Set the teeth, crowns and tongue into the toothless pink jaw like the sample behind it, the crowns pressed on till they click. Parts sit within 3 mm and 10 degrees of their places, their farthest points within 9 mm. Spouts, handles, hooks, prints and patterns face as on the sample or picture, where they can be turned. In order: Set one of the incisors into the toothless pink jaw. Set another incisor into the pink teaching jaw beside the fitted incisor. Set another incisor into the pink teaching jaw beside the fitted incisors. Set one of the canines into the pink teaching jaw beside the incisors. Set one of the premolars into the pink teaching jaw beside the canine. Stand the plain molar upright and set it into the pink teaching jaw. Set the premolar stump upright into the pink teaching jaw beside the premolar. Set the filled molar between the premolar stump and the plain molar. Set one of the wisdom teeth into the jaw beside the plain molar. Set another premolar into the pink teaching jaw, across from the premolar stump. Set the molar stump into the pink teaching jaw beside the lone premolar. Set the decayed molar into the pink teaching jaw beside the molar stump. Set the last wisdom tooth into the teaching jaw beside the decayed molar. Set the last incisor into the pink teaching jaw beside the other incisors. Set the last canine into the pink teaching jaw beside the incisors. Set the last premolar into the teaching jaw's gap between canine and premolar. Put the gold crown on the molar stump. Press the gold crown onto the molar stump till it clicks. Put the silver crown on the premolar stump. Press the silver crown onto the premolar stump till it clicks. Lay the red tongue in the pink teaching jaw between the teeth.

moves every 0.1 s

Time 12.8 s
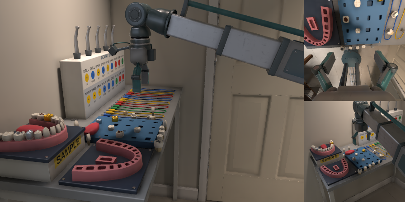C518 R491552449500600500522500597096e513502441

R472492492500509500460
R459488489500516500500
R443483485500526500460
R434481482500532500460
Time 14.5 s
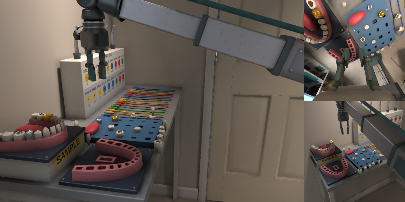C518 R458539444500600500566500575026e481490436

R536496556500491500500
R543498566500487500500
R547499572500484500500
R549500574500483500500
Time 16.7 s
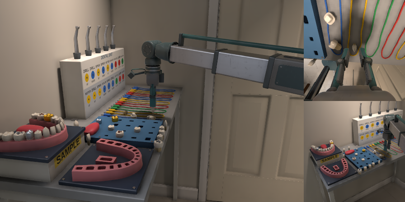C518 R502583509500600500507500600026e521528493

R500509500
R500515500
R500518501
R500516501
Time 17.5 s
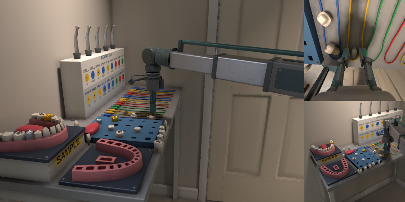C518 R502590509500600500508500600026e521534493

R500500500500500500485
hold
hold
hold
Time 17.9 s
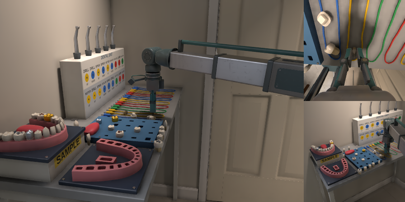C518 R502590509500600500508500600012e521534493

hold
hold
R500493500
R500485498500499500500
R499471488500497500500
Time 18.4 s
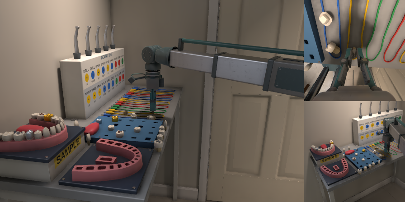C518 R502587509500600500507500600012e521533493

R498462475500494500500
R495460454500487500500
R494466436500481500500
R492477423500474500500
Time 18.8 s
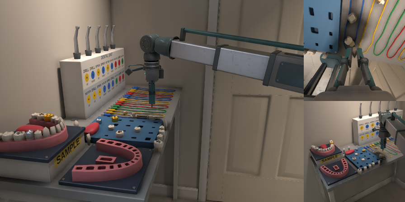C518 R500575494500600500493500600012e521523483

R492487416500470500500
R491494414500468500500
R491498413500467500500
R491500413499467500500
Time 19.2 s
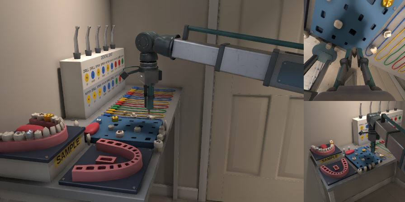C518 R497573467500600501460499591012e519520459

R491500413499466500500
R491500413499466500500
R491500413500467500500
R491501412500467500500
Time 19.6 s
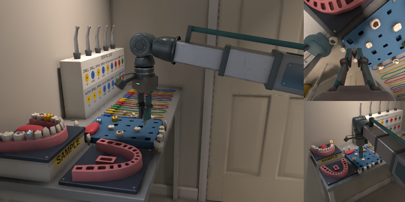C518 R493573440500600501429499571012e517520435

R491501413500467500500
R491500413499470500500
R492500416499475500500
R493503426499482500500
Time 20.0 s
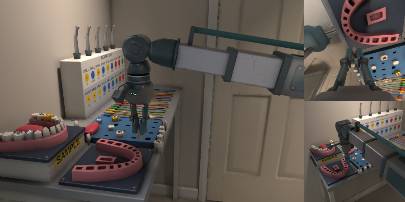C518 R490573413500600501411500545012e515520412

R494508441499489500500
R496513462
R497516480
R499512492500499500500
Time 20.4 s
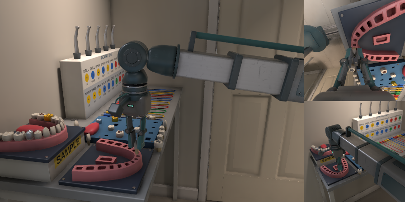C518 R489577401500600500408500539012e513523399

R500507498
hold
R500501500
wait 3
R500503500
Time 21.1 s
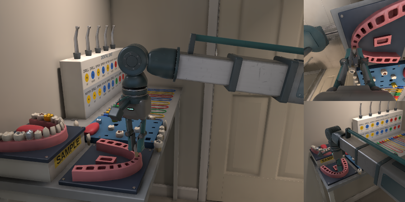C518 R489578400500600500408500538012e513525398

R500507500500500500494
R500513500
R500517500
R500518500
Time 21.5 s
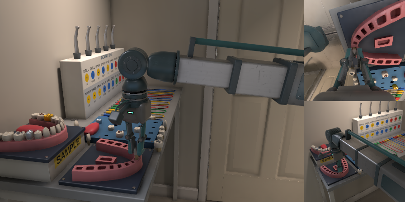C518 R489581400500600500408500538012e513527398

R500518500
hold
R500509500
hold
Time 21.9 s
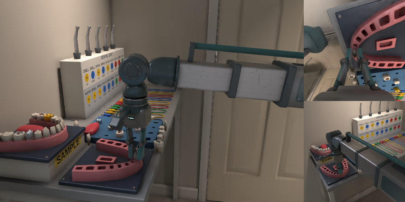C518 R489584400499600500408499538011e513530398

hold
R500504500
R500501500500500500510
R500501500500500500508
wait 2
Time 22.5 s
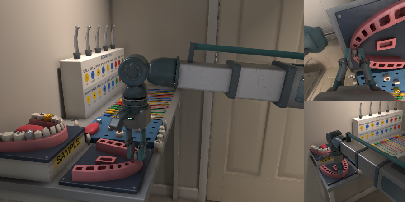C518 R489585400499600500408499538021e514530398

hold
R500499500
hold
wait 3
R500494500
